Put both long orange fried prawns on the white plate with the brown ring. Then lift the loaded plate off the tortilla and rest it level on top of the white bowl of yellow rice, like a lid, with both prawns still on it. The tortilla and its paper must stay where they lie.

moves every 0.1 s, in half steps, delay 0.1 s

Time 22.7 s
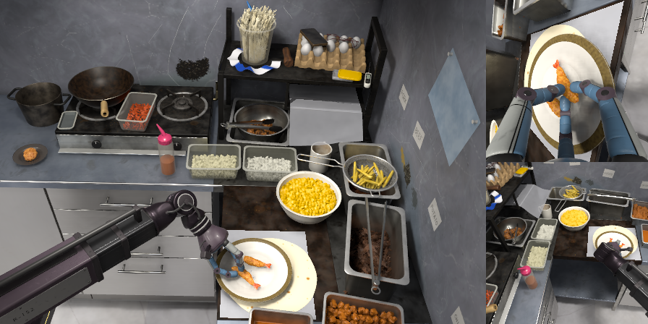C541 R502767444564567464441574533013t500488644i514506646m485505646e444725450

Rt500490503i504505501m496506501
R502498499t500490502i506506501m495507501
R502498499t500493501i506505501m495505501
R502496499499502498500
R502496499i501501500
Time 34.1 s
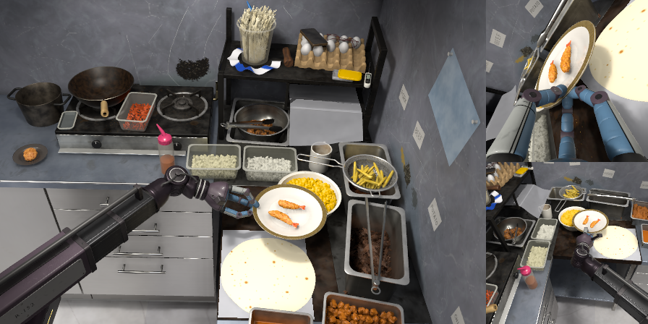C541 R513748486594532490467594491000t500492645i503506644m493505644e439728473

hold
hold
R500498500
R503496503
R507496510
R515496521497498497500
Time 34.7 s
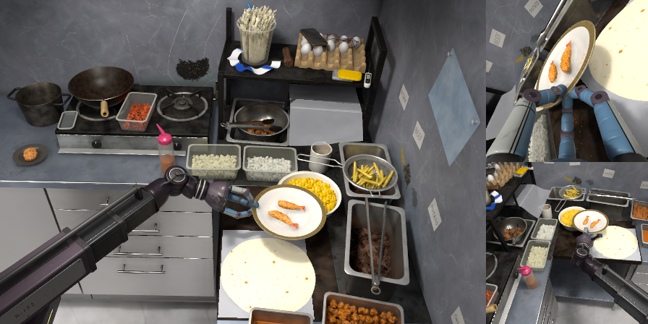C541 R513748486594532490467594491000t500492645i503506644m493505644e440728473

R525496534
R535496548499496496500
R544494562499496498500
R549494571499494498500
R552494574499494498500
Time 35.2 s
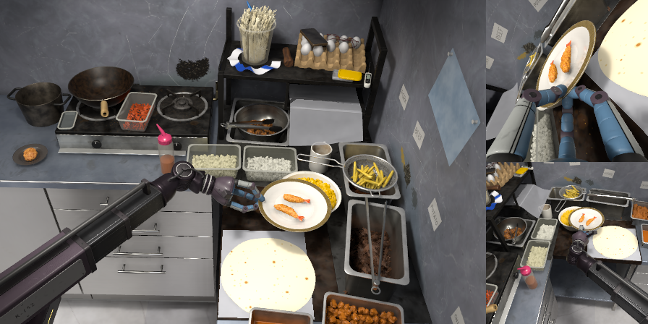C541 R520748495595531492468594489000t500492645i503506644m493505644e447729482

R551494570
R546494563501496498500
R537494553501496498500
R527494540
R518496526
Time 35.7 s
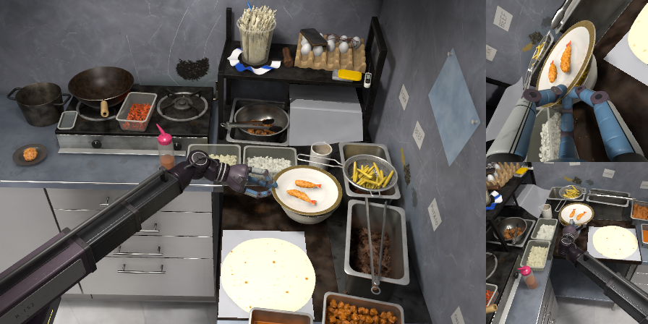C541 R530748509595530495469594488000t500492645i503506644m493505644e456729493

R510500512500498500500
R504504505499498502500
R500508500499500504500
R500508500500500506500
R499510498
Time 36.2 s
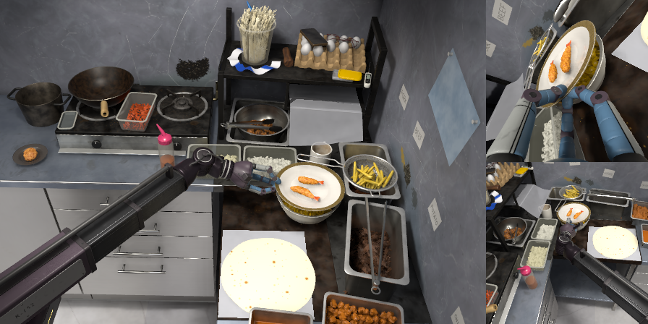C541 R531749511595532495467594488000t500492645i503506644m493505644e457729495

R499508498501500504500
R499506498501500504500
R500502500
hold
R500498500
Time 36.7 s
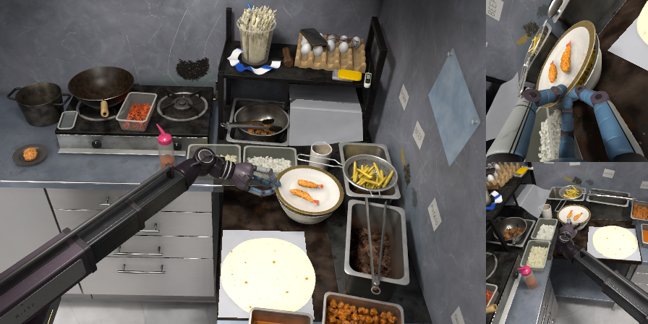C541 R531751511593536496464592489000t500492645i503506644m493505644e458728495

hold
hold
R500498500500500500500t500516490i482487485m518489486
Rt500502499i498499499m502499499
Rt500499500i501500500m499500500
Rt500499500i501501500m499501500
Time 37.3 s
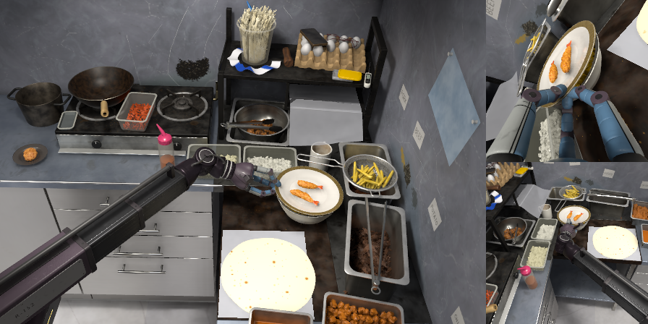C541 R531751511593537496463592489002t500491646i504506644m492505644e458728495

Rt500499499m501500499
Ri500500499m502499499
Rt500499499i501500499
R499498498t500499500
R498498499t500498500i504501500m499500500
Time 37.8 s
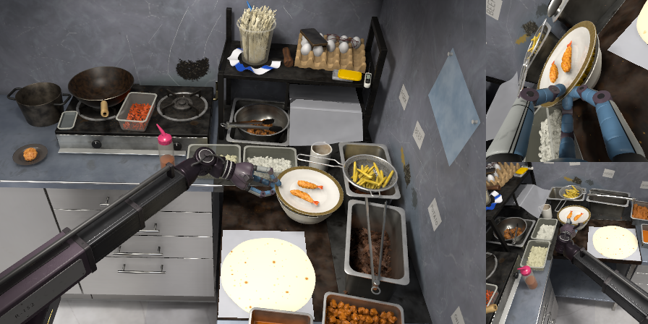C541 R531751511593536496464592488005t500489645i506508644m492506644e458728495

R496498499t500497501i505500501m497501501
R494500500t500496501i506501502m495502502
R494502500i506500502
R494504500501500502500t500496501i507500502m496502501
R492504500499500502500i506499501
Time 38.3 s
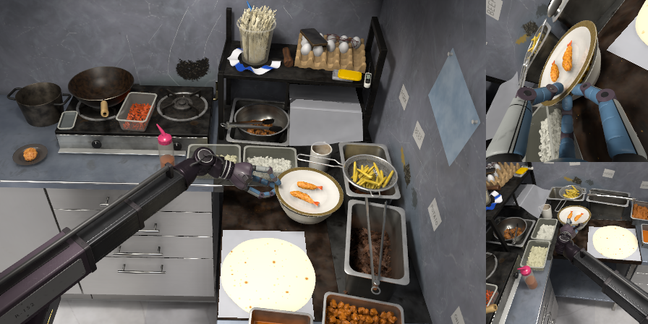C541 R530751511593536496463592489015t500484646i513510646m487508646e457728495

R492506500499500504500t500496500i507500500m496502500
R490506501t500497500i506500500
R487504500t500496500i506502500m495502501
R484502501i505502500
R473500502t500495500i503502499m495503500
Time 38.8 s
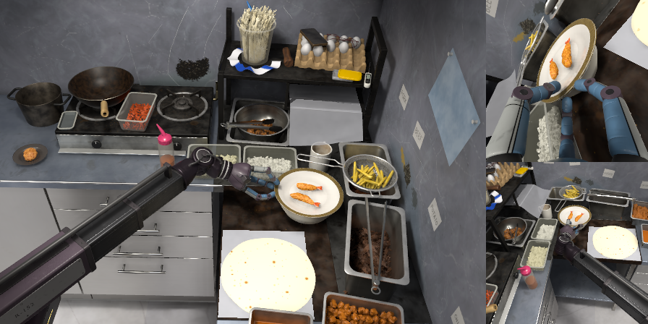C541 R528752512592538496462592488028t500479646i522511647m482510646e455728495

R459500502i500502500
R442500503t500495500i501502500m496503500
R432500504t500496500i502502500m496502500
R432500504t500495500i503502500m495502500
R437500505t500495500i503502500m495502500
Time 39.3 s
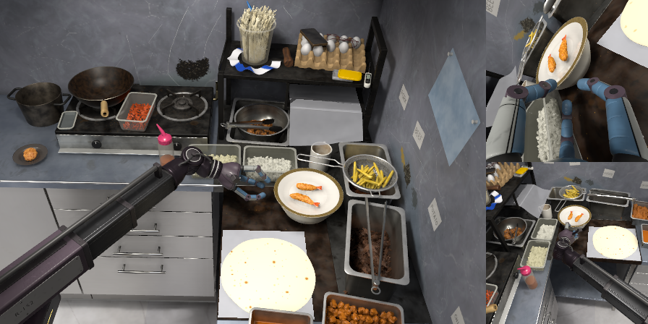C541 R518752512592538496462592488040t500472646i525514647m476514646e445728495

R449500503t500496500i503502500m496502500
R463500503t500495500i504503500m496503500
R477500501
Rt500498500
hold
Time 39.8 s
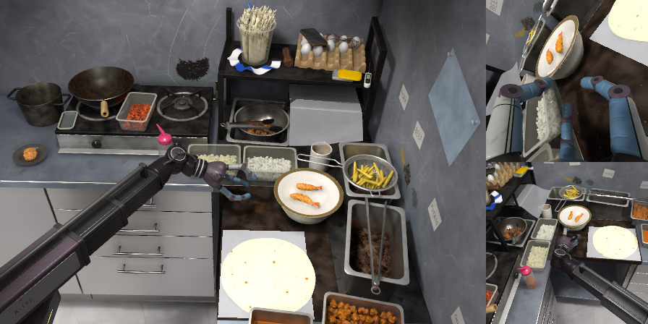C541 R509752513592538496462592488053t500465646i530517647m470517646e438728495

hold
hold
hold
hold
hold
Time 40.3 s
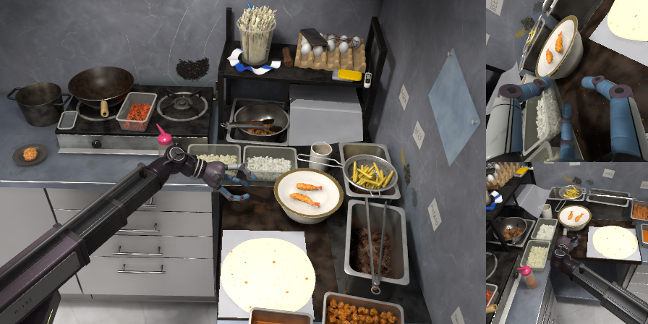C541 R509752513592538496462592488054t500465646i530518647m470517646e438728495

hold
hold
hold
hold
hold
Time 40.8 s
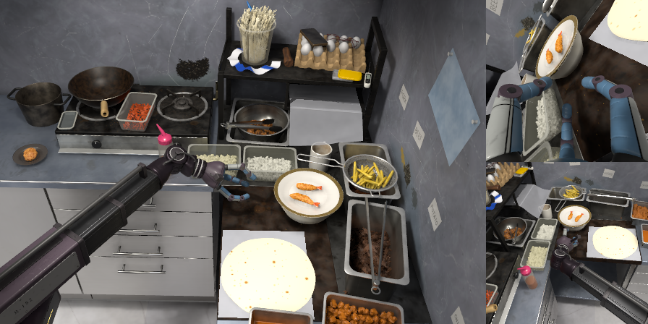C541 R509752513592538496462592488054t500465646i530518647m470517646e438728495

hold
hold
hold
hold
hold
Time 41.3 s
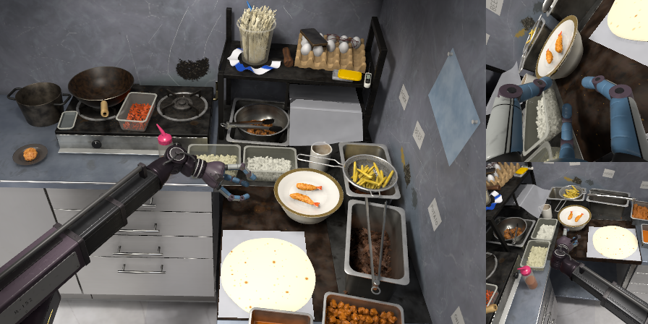C541 R509752513592538496462592488054t500465646i530518647m470517646e438728495

done
